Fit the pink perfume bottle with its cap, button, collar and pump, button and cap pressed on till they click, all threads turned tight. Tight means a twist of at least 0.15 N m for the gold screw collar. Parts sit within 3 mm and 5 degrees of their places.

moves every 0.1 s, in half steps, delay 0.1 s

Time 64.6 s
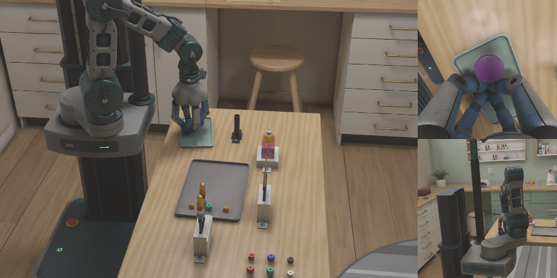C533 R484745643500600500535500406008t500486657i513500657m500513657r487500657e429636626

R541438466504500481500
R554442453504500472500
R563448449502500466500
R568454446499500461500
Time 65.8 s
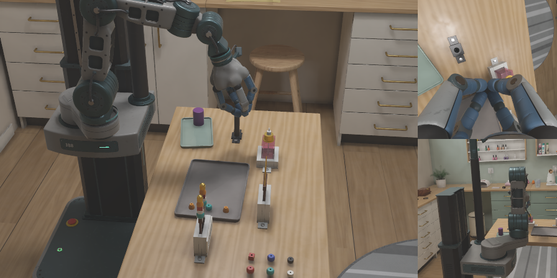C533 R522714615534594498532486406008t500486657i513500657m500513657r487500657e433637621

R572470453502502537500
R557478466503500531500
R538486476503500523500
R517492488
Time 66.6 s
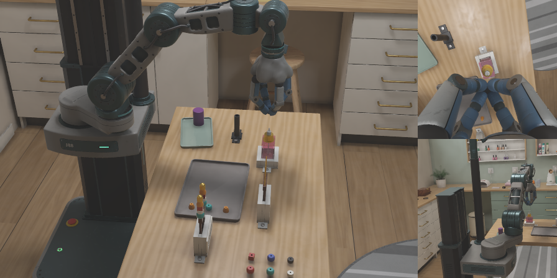C533 R540706602500600500535500406008t500486657i513500657m500513657r487500657e471651619

hold
hold
R500516500
R500534502
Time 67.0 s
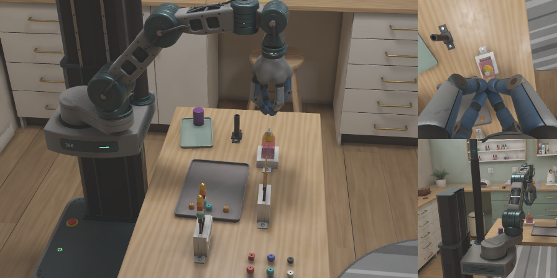C533 R540706602500600500535500406008t500486657i513500657m500513657r487500657e471652619

R500546500e497496503
R500546500e499496504
R500538502
R500526500
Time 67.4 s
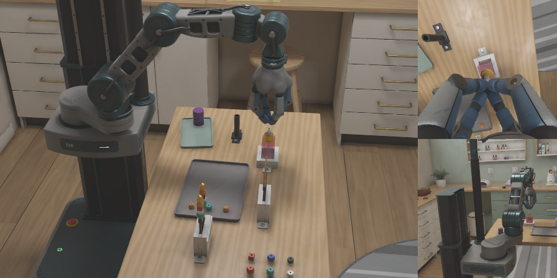C533 R540715602500600500535500406008t500486657i513500657m500513657r487500657e470651619

R500516500
R500514500
hold
hold
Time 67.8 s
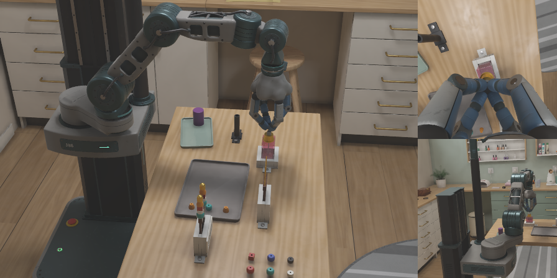C533 R540719602500600500535500406008t500486657i513500657m500513657r487500657e470651619

hold
hold
R500504500
R500508500
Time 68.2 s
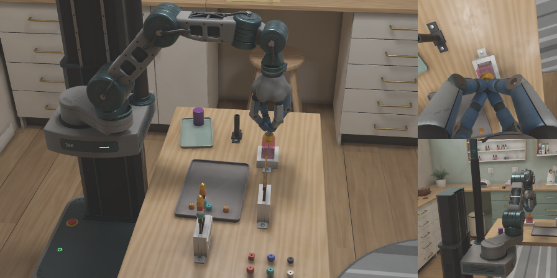C533 R540720602500600500535500406008t500486657i513500657m500513657r487500657e470651619

R498510500
R500514500
hold
hold
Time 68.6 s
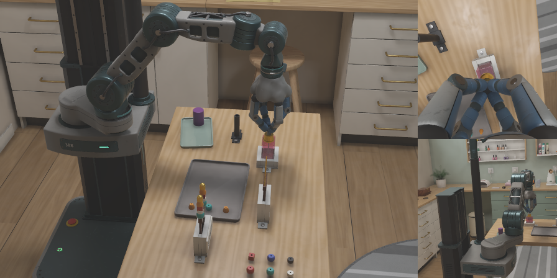C533 R540720602501600500535500406008t500486657i513500657m500513657r487500657e470651619

R500506500
R500500500
R500494500
R500488500
hold
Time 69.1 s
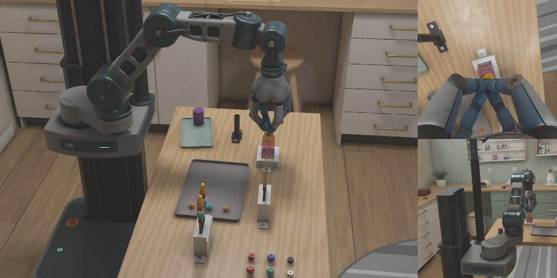C533 R540720602500600500535500406008t500486657i513500657m500513657r487500657e470651619

hold
hold
R500502500
R500504500
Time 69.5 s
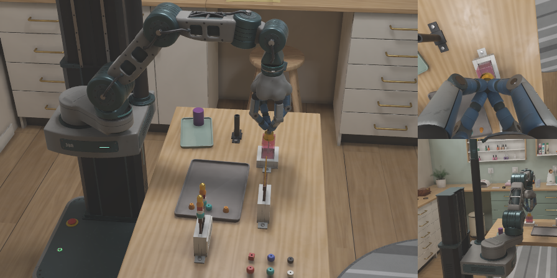C533 R540719602500600500535500406008t500486657i513500657m500513657r487500657e470651619

R500506500
R498506500t500507496i486500492m500487492r514500492
R498504502t500502499i495500498m500495498r505500498
Rt500499500i501500500m500501500r499500500
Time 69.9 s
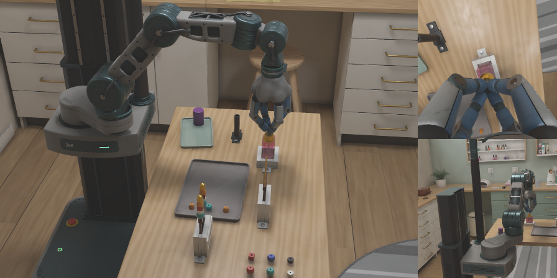C533 R540720602500600500535500406008t500486657i513500657m500513657r487500657e470651619

R500502500t500497500i503500500m500503500r497500500
Rt500495500i505500500m500505500r495500500
Rt500491500i509500499m500509499r491500499
Rt500494501i507500500m500507500r493500500
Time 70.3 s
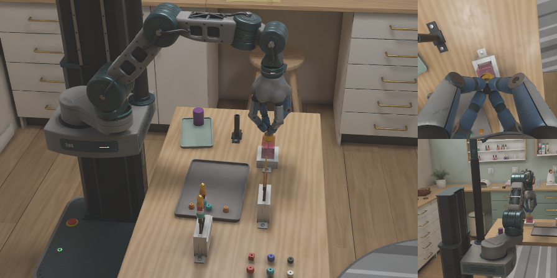C533 R540720602500600500535500406017t500482657i518500658m500517658r482500658e470651619

Rr496500500
hold
hold
R500478502t500489500i512500500m500512500r488500500
R495458505
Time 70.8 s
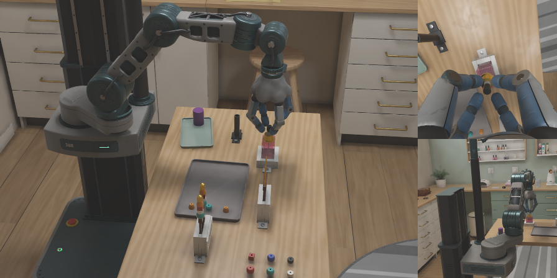C533 R540720602500600500535500406027t500477658i523500657m500523657r477500657e470651619

R479450520498500491500i509500500
R461456536496500481500
R440472554497500470500m500501500r499500500
R429494566500500465500
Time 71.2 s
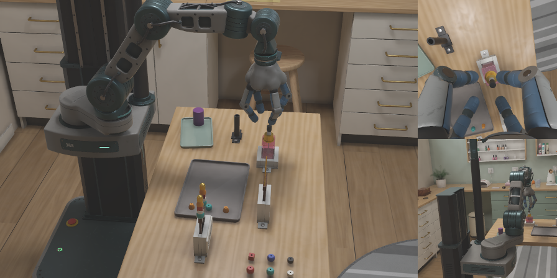C533 R536711606507600498535496406050t500466658i534500658m500534657r466500657e461645622

R424510571503500462500
R422518570505498462500
R422522570507498471500
R426524571510498482500
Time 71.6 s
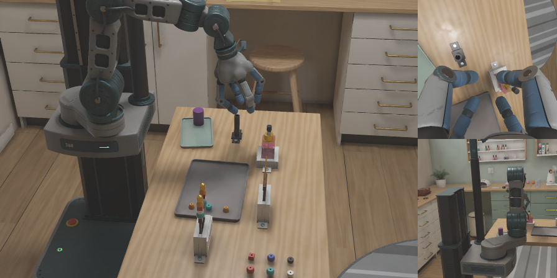C533 R524712619530595498533488406050t500466658i534500658m500535657r465500657e430636624

R430526572510498500500
R430526570509498516500
R434526571505498530500
R436526572502498537500
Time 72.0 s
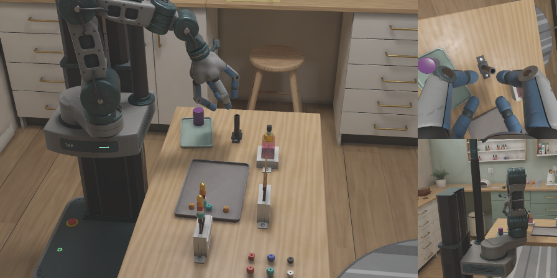C533 R509717634539592504532490406050t500466658i534500658m500535657r465500657e414636623

R443526571498498543500
R450526566494500542500
R463522553492500533500
R475516535493500523500
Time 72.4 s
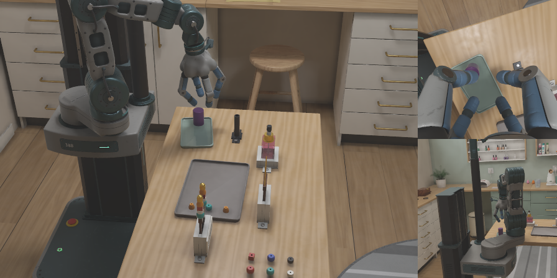C533 R494723650511599503534499406050t500466658i534500658m500535657r465500657e422635626

R488508518497498514500
hold
hold
hold
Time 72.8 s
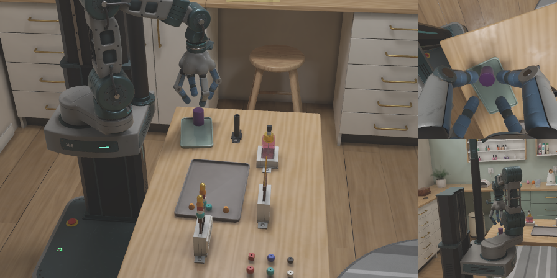C533 R490725655500600500535500406050t500466658i534500658m500535657r465500657e427635629

R500520500
R500540500
R500550500
R500548500
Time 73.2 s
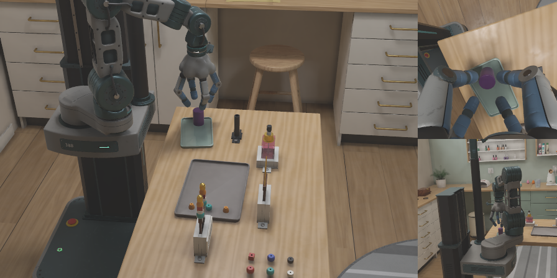C533 R490729655500600500535500406050t500466658i534500658m500535657r465500657e429635630

R498538500
R498528500
hold
R500504500
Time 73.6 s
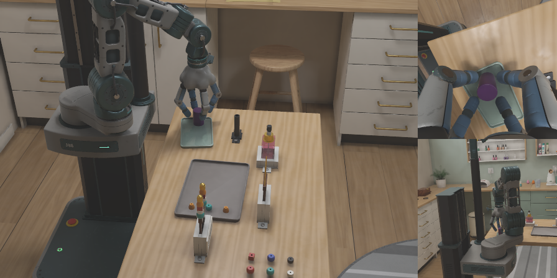C533 R490738655500600500535500406050t500466658i534500658m500535657r465500657e433636631

hold
Rt500505500i495500500m500495500r505500500
hold
Rt500505500i495500500m500495500r505500500
Rt500505500i495500500m500495500r505500500
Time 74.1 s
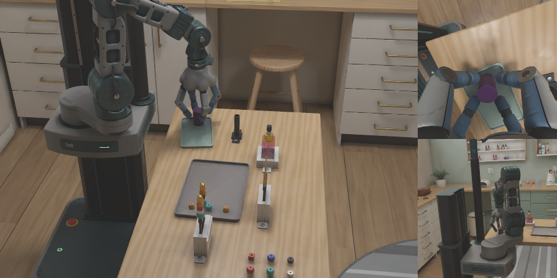C533 R490738655500600500535500406043t500469658i531500658m500531657r469500657e433636631

Rt500505500i495500500m500495500r505500500
Rt500506500i495500500m500495500r505500500
Rt500506500i495500500m500495500r505500500
Rt500500499i498500500m500500499r500500499
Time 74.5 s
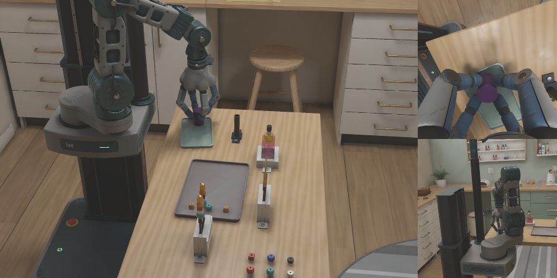C533 R490738655500600500535500406033t500474658i526500658m500527658r473500658e433636631

Rt500508496i489500495m500488495r512500495
Rt500515492i478500488m500477488r523500488
Rt500521489i471500483m500469483r530500483
Rm500471484r529500484
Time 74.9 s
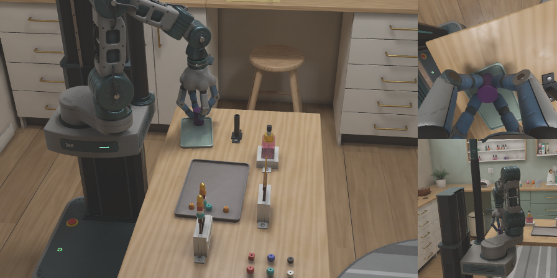C533 R490738655500600500535500406030t500476657i524500657m500525657r475500657e433636631

Rt500519491
hold
hold
R500478500
R503456495
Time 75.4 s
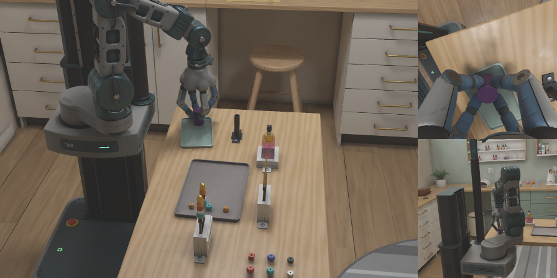C533 R490738655500600500535500406028t500477657i523500657m500524657r476500657e433636631

R518440477502500490500
R535434457506502481500
R546436441506502473500
R554442434506500466500
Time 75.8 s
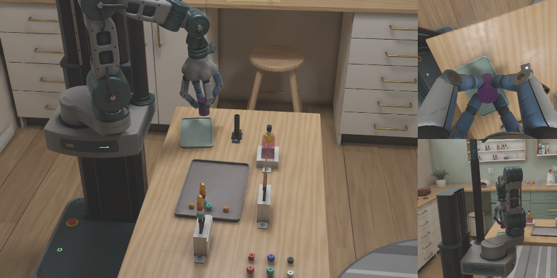C533 R495725649509599503534500406028t500477657i523500657m500524657r476500657e426635627

R559448431503500462500
R559452430499500461500
R561456430495502468500
R565458431493502478500
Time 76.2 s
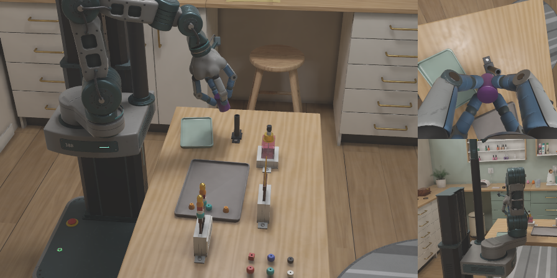C533 R508714634535594504534492406028t500477657i523500657m500524657r476500657e417636624

R569464432493502496500
R570468430491502512500
R575474431494502527500
R575478433496500536500
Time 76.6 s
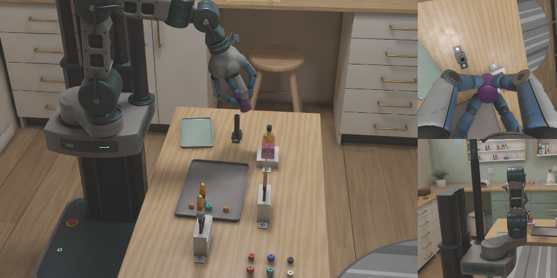C533 R523707619534594499533487406028t500477657i523500657m500524657r476500657e426635624

R575488433499500539500
R568498438502502537500
R552508451502502529500
R534512467501500521500
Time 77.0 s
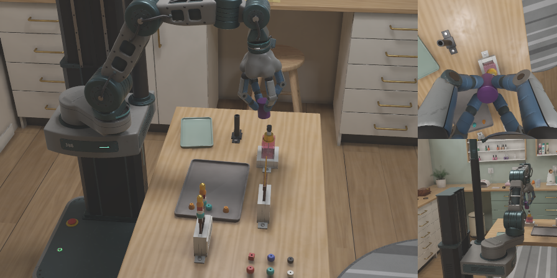C533 R537705605507600500535497406028t500477657i523500657m500524657r476500657e458644621

R518506486501500513500
hold
R502498502
hold
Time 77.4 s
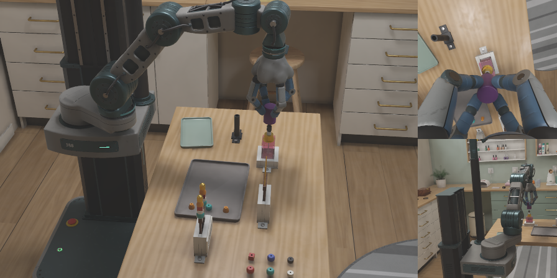C533 R540706602499600500535500406028t500477657i523500657m500524657r476500657e471651620

hold
R502518502
R500538502
R500546500
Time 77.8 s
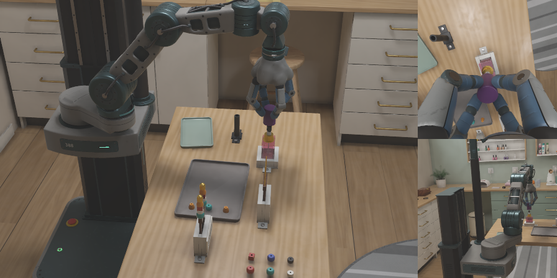C533 R540709602499600500535500406028t500477657i523500657m500524657r476500657e471651620

R500542500t500518491m499471483
R500532500
R500524500
R500514502
